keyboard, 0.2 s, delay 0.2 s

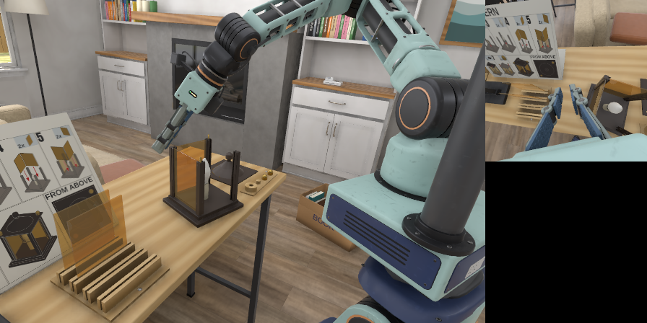R -162 245 653, -55 83 11, 18 -1 98, 20. Base. Camera 1277, 3 39 92, 100 -8 0

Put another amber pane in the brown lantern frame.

> a13 f1 s25 q11
